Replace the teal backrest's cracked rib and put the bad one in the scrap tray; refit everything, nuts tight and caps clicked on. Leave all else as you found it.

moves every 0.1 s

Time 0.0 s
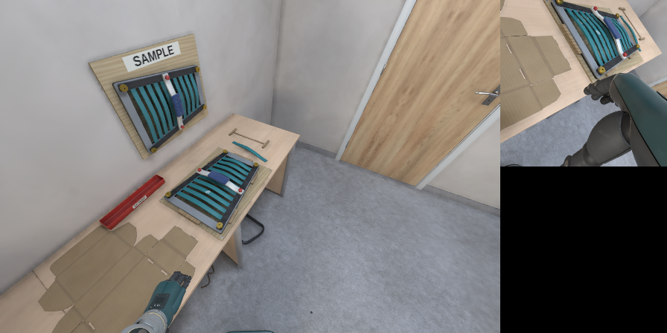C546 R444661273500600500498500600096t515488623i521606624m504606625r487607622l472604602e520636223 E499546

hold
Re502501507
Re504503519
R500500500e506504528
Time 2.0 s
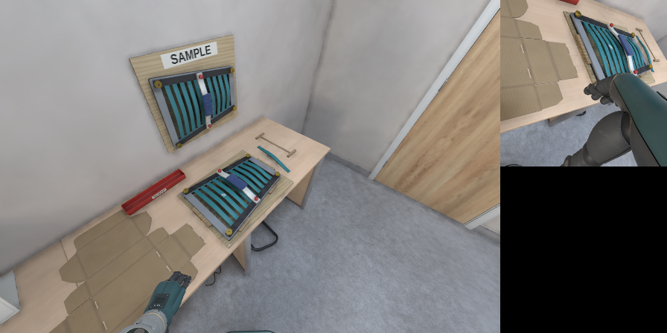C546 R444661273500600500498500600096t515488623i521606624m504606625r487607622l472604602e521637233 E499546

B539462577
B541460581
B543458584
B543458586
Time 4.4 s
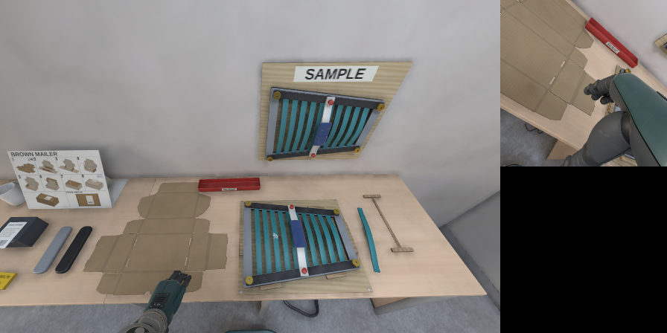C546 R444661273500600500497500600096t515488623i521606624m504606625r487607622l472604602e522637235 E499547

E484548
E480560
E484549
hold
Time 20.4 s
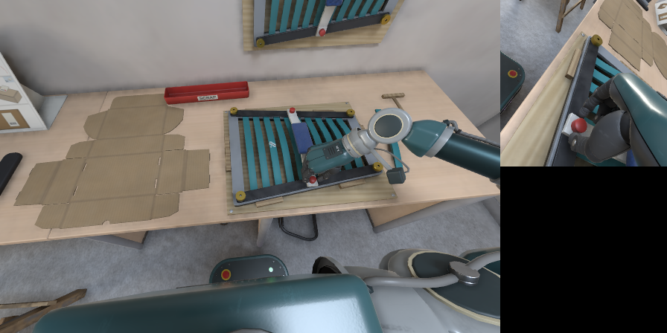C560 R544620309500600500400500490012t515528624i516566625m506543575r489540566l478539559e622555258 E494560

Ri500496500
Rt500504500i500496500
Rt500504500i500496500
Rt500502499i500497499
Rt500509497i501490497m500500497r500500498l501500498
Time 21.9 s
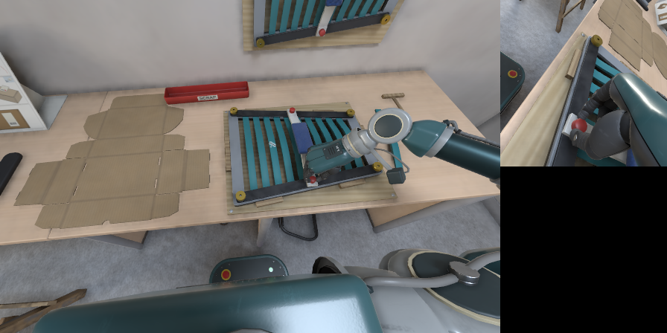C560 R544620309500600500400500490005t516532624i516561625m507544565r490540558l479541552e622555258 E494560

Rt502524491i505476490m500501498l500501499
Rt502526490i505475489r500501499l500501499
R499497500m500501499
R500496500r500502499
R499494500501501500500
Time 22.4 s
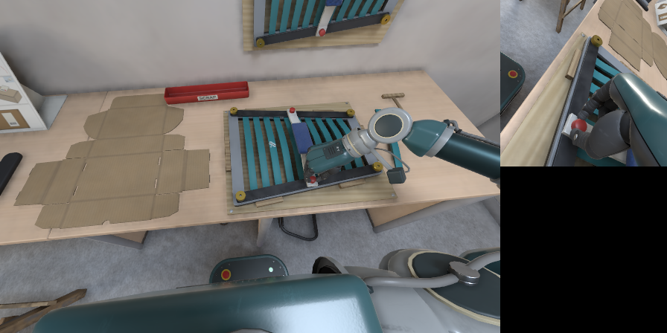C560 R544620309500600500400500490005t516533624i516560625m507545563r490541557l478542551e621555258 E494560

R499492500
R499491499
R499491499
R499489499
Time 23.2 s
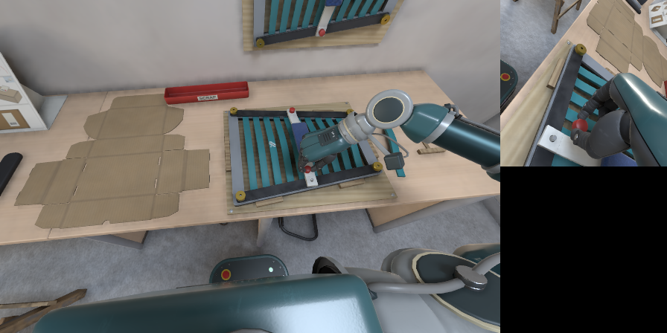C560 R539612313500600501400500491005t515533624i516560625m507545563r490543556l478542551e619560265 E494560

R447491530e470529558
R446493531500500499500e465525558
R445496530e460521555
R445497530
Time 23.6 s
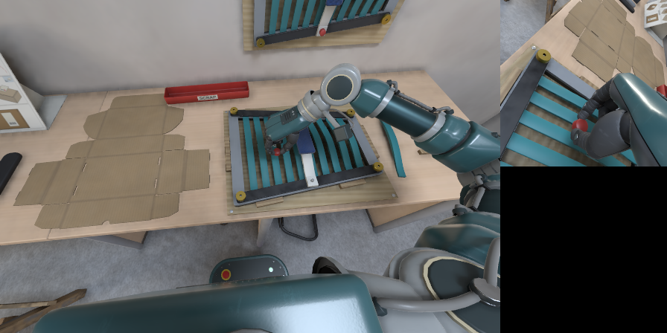C560 R516608327501600500400500491005t515533624i516560625m507545563r490543556l478542551e605570289 E494560

R446498530
R446500531
R446502531
R446504530
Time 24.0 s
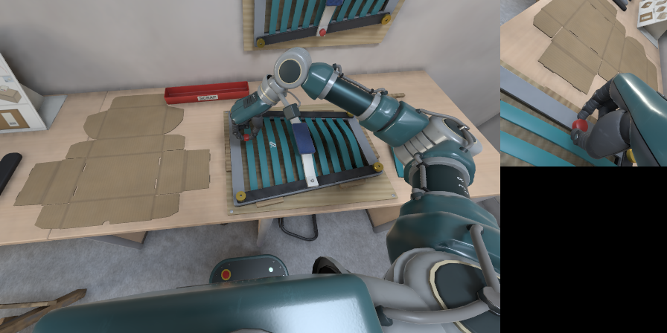C560 R494608340500600500400500491005t515533624i516560625m507545563r490543556l478542551e586575306 E494560

R447507530
R447510530
R448514530501499500500e447502520
R450519529e446501516
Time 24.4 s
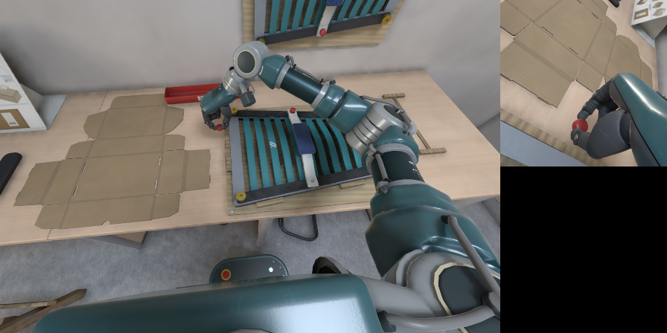C560 R476611351500600499400500491005t515533624i516560625m507545563r490543556l478542551e564576317 E494560

R458525525e452505510
R469531518e464510503
R483531510
R494524504
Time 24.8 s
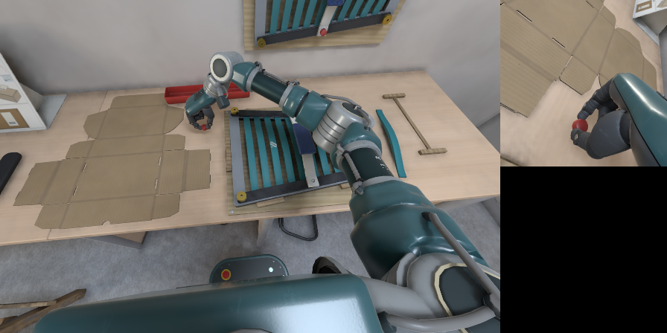C560 R460623361501600500401501490005t515533624i516560625m507545563r490543556l478542551e548579319 E494560

R499517500
R500512499
R500509499
R500507499
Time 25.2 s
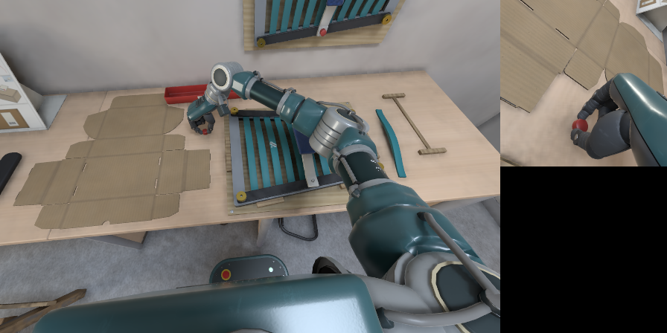C560 R460629361500600500401500490005t515533624i516560625m507545563r490543556l478542551e548582318 E494560

R499504499
R499503499
hold
R500501499
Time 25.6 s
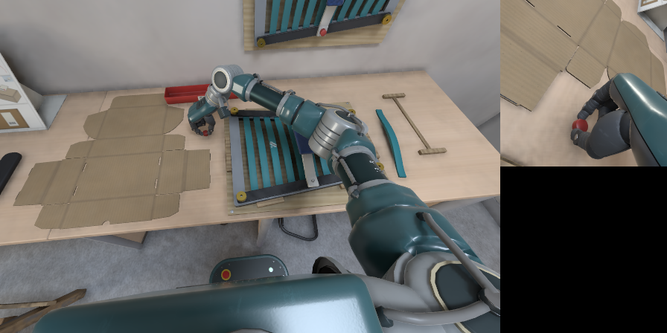C560 R460631361500600500401500490005t515533624i516560625m507545563r490543556l478542551e547582318 E494560

Rt502513496i502487496
Rt500499500i500499500
R499499499i500501500
Rt500499500i500501500
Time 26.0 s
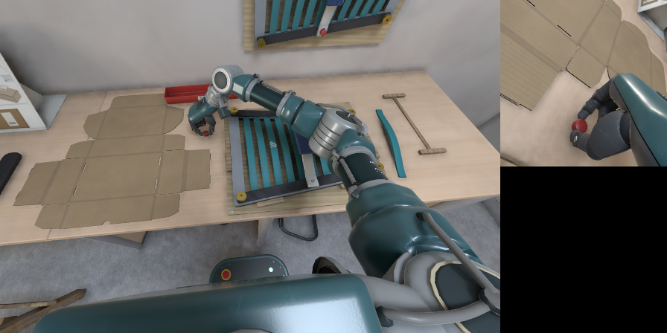C560 R460631361500600500401500490008t514531624i515563625m507545563r490543556l478542551e547583318 E494560

Rt500499500i500502500
Rt500498500i500502500
Rt500492500i500507500m500499504r500500503l501498502
Rt501493500i500506500r500499504l500499503
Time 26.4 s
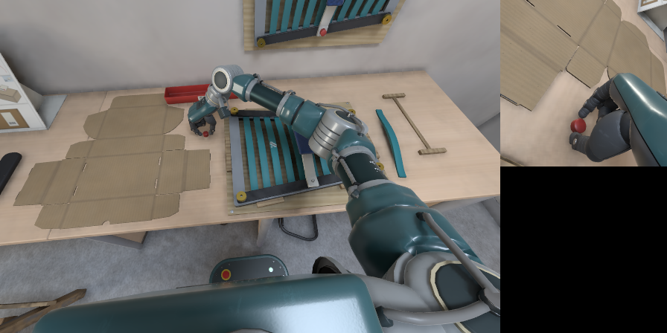C560 R460631361500600500400500490012t514528624i515566625m507545563r490542557l478541551e547583318 E494560

Rm500498508r500497504l501498506
Rm499499507r500498505l500499504
Rm499500506r500499505
Rm500500502l500500502
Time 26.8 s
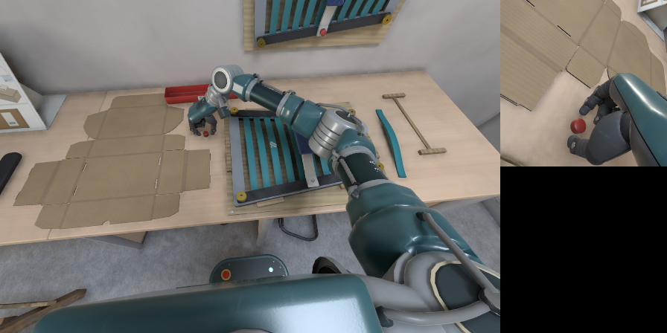C560 R460631361500600500401500490019t515523624i515570625m506543573r490540564l478540557e547582318 E494560

Rm500501502r500500502
Rr500500502l500500502
hold
R499496499
R499491499
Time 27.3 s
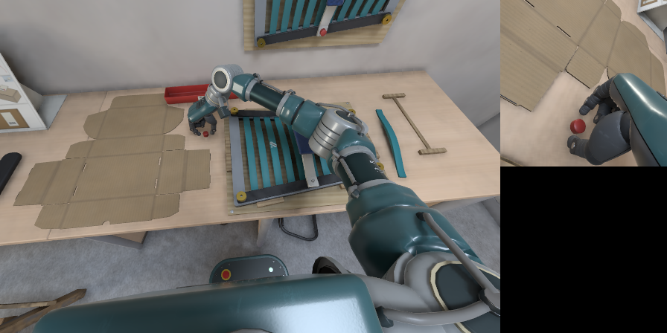C560 R460630361500600500401500490019t515523624i515570625m506544574r490540566l478540559e547582318 E494560

R500485499
R500481499
R506475500500502500500t500497500i500503500
R517468503500504500500
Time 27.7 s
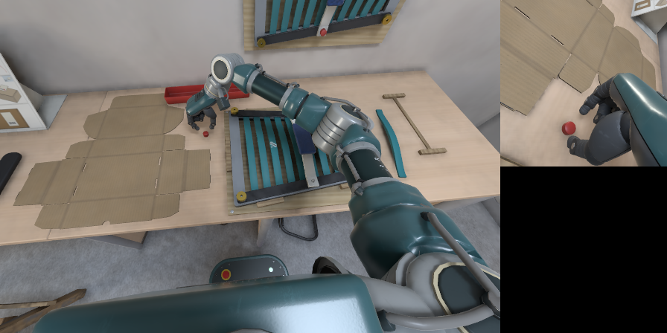C560 R461621361500600501400500492021t515522624i515572626m506544574r490540566l478540559e549579319 E494560

R533467507500506500500t500498500e530484500
R548472510500509500500e540486496
R557480513500511500500e545490491
R561485514499512500500e545494487
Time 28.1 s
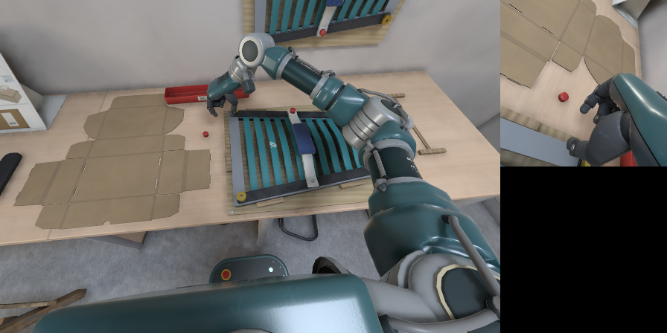C560 R481611366500600501400500505023t515521624i515573626m506544574r490540566l478540559e564574317 E494560

R562489514499512500500e543494485
R562492513499512500500
R562494513500512500500
R562496514500512500500
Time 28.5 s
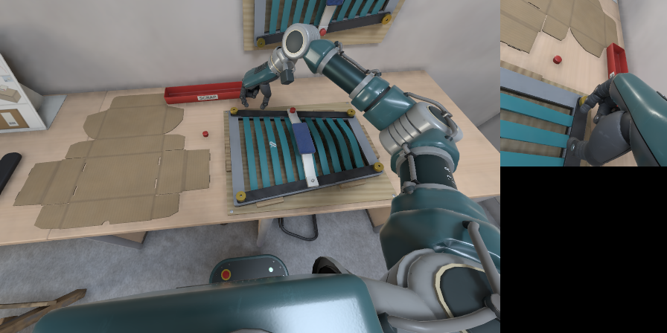C560 R503608371500600500402500520023t515521624i515573626m506544574r490540566l478540559e581572310 E494560

R563498514500512500500
R563500514500512500500e528494481
R558504513500511499500e524494482
R550507511500510499500
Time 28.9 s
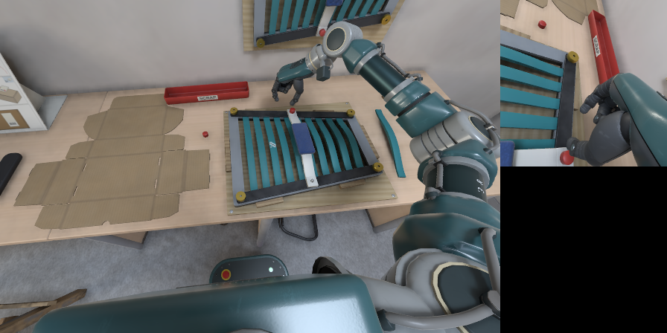C560 R529608377499600500407499536023t515521624i515573626m506544574r490540566l478540559e593570302 E494560

R534511507500507500500
R516514503
R502516500
R498515499
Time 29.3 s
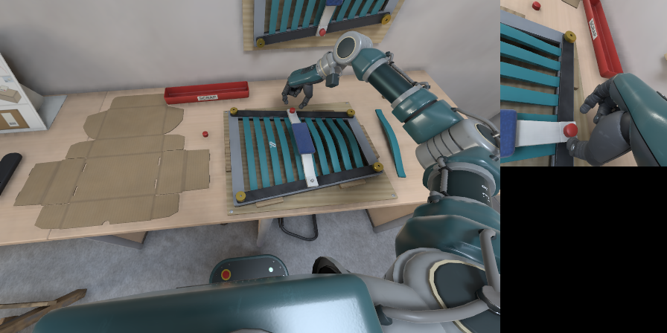C560 R538614379499600500409499541023t515521624i515573626m506544574r490540566l478540559e596572299 E494560

R499513499
R499513499
R499510499
hold
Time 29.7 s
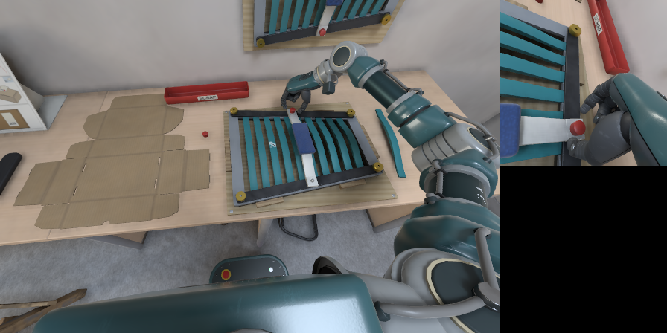C560 R538619379500600500409499541023t515521624i515573626m506544574r490540566l478540559e595574299 E494560

R499500499
hold
hold
R500502500t500501500i500498500
R501504501499500499500t500507499i500493499m500500499r500500499l501500500
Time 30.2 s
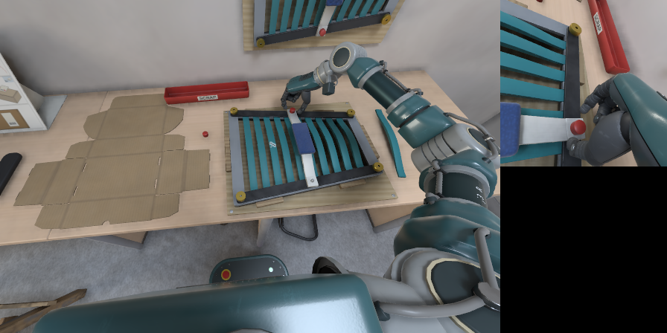C560 R538620379500600500409500541022t515521624i516572625m506544574r490540566l478540559e595574299 E494560

R501504500t500502500i500498500m500499500r500501500
Rt500504500i500496500r500501500
Ri500497500m500500501r500500501
Rt500503500i500495500r500499500
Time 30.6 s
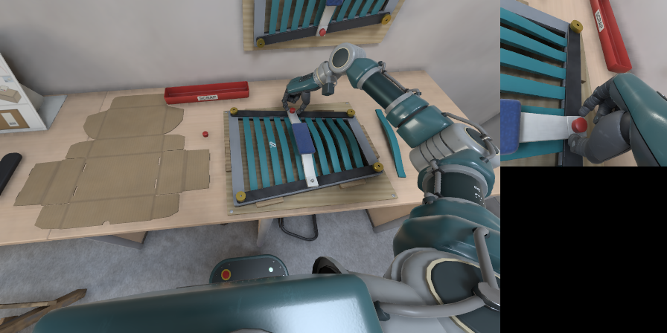C560 R538621379500600499409501541014t515526624i516567625m506543574r490540566l479540559e595575299 E494560

Rt500503500i500496500
Rt500503500i500496500
Rt500503500i500495500
Rt500503500i500495500
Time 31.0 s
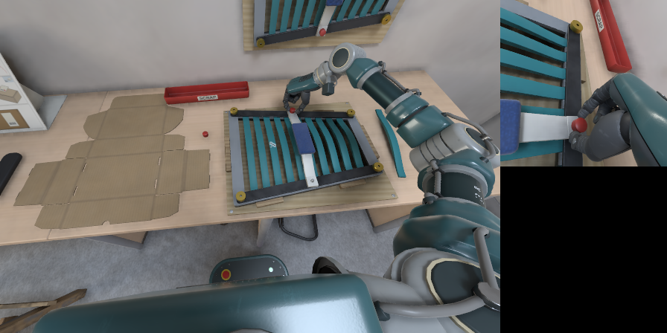C560 R538621379500600499409501541010t515529624i516563626m506543574r490540566l479540559e595575299 E494560

Rt500503500i500499500
Rt500503500
Rt500504499i501493498
Rt501514496i503482494m500500497r500501498l500500498
Rt502523491i504473489r500500497
Rt503525490i505472487m500500497r500500497l500500497
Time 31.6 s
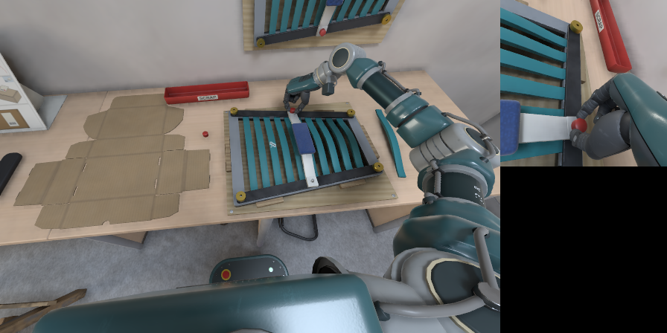C560 R538621379500600499409500541005t516532624i517561625m506544573r490540565l479540558e595575299 E494560

Rt502526489i503472487m500500497r500500497
Rt502525490m500500497r500500497l501501498
Rm500500497r500500497l501501498
Rm500500497r500500497l500501498
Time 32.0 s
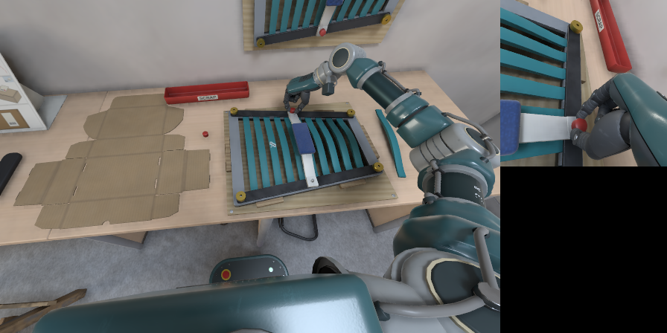C560 R538621379500600499409501541004t516533624i517560625m506544569r490540561l479540555e595575299 E494560

hold
Rt503525490m500500497r500501497l500500498
hold
Rm500500497l500501498
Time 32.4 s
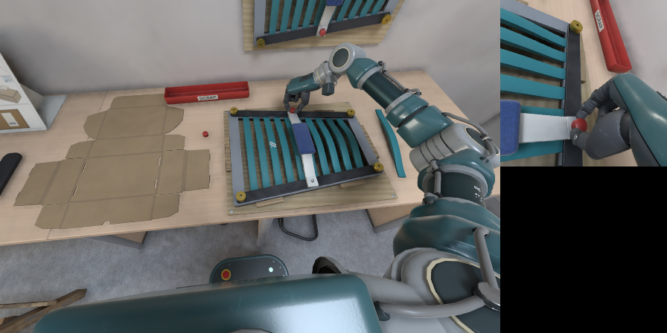C560 R538621379500600499409501541004t516533624i517560625m506544565r490541558l479541552e595575299 E494560

Rm500501498r499501499
R500498499
R500496499
R499494499t503525490m500500499r500502499
R499492499
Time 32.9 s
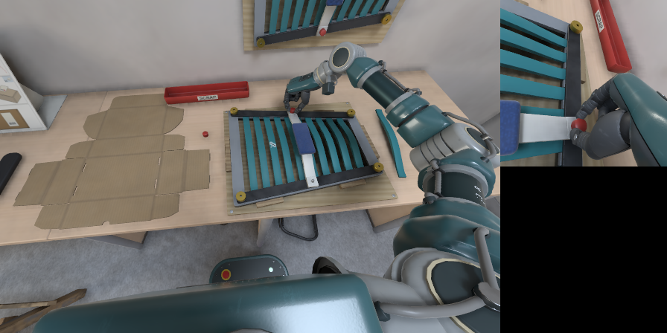C560 R538620379501600499409501541005t516533624i517560626m506545563r490542556l478542551e595574299 E494560

R500490499
R500490499
R499491499
R496488499
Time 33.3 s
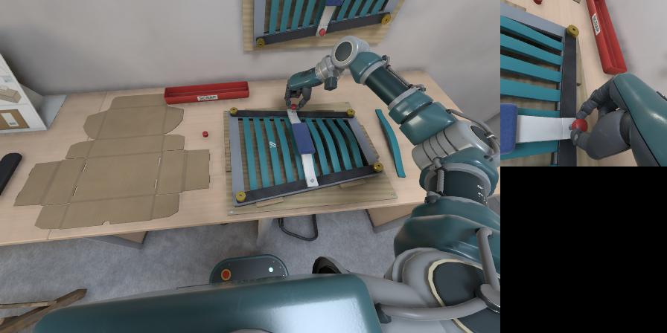C560 R538616379500600499409500541004t515533624i518559625m506545562r490543556l478542551e595573299 E494560

R483485499t505526489
R467485498
R452487498e483496516
R445490498
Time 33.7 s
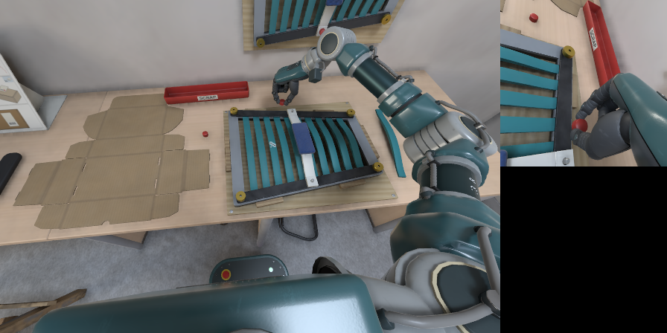C560 R525611379500600499409500541004t515533624i518559625m506545562r490543556l478542551e591571303 E494560

R441492498
R440495497501500500500
R441497497t506526489
R442498497
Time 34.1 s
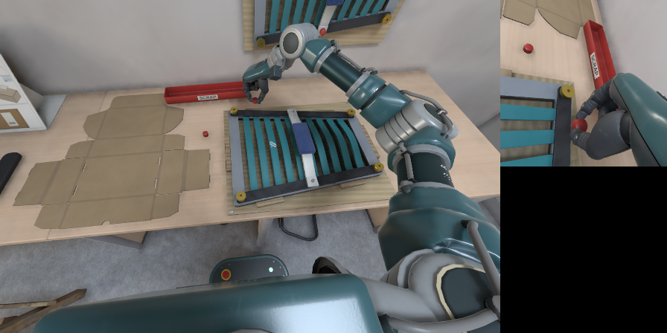C560 R504609379500600500409500541004t516533624i518559625m506545562r490543556l478542551e579572312 E494560

R441501497e463499518
R441504497
R441506498
R443509498
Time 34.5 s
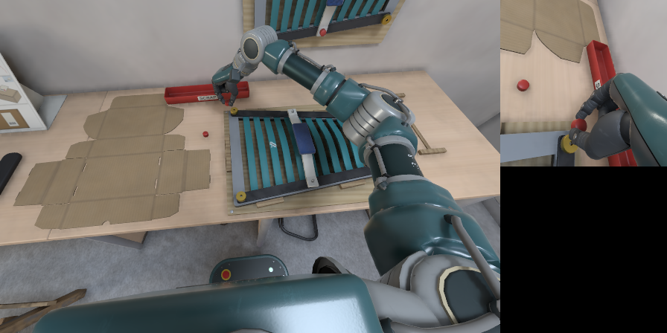C560 R480611379500600500409500541004t517533624i518559625m506545562r490543556l478542551e564572318 E494560

R445515498
R449522497
R462529497
R476530498
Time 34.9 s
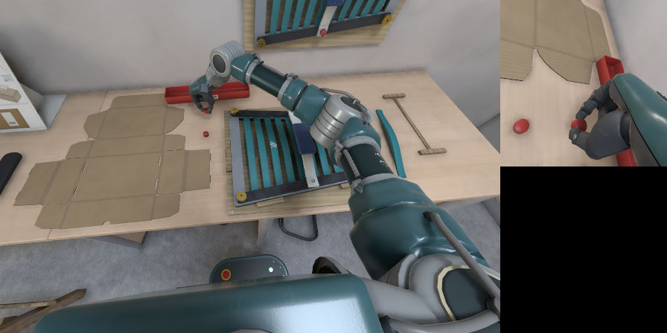C560 R460621378500600499409500541004t517533624i518559625m506545562r490543556l478542551e547575321 E494560

R489526499
R496519499e495506498
R499512499
R501509499
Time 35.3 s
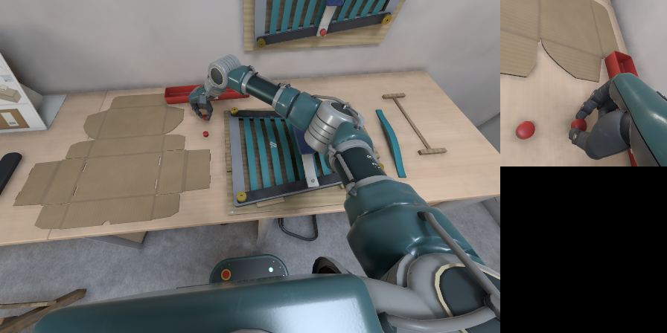C560 R458628378500600500409500541004t517533624i518559625m506545562r490543556l478542551e544578320 E494560

R500508499
R500506499
R499504499i503474488
R499502499
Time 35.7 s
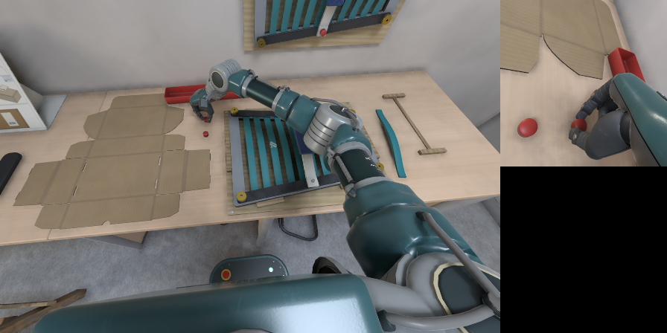C560 R458631378500600500409500541004t518533624i517559625m506545562r490543556l478542551e544580319 E494560

hold
Rt502520493i503480492
Rt500507498i501493498
Rt499500500i501500500
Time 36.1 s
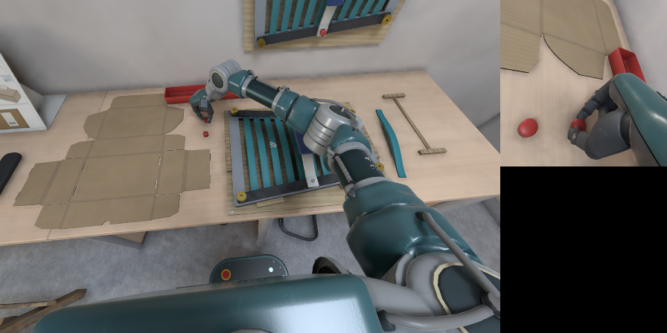C560 R458631378500600500409500541006t519532624i516560626m506545562r490543556l478542551e544580319 E494560

Rt499499500i500501500
Rt499499500i500501500
Rt500498500i500502500
Rt499495500i500506500m500500502r500499501l500499501
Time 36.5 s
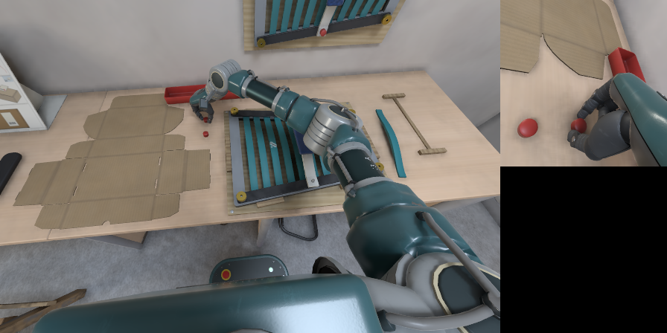C560 R458631378500600500409500541009t518530624i516562626m506545562r490543556l478542551e544580319 E494560

Rt498493500i499508500r500500503l500500503
Rt498495500m500499508r500499504l501498505
Rm500498508r500498507l500499503
Rt499500500m500499507l501498504
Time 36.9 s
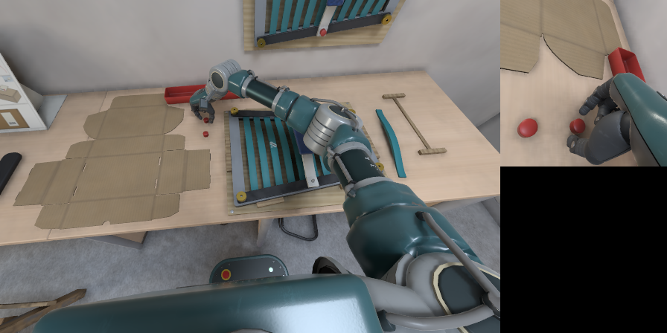C560 R458631378500600500409500541018t516523624i515570626m506543571r490541562l478540556e544580319 E494560

Rm500500504r500499504
Rr500500502l501499503
Rm500501502r500500502
hold
Rl500500501
hold
R499499499
R499494499
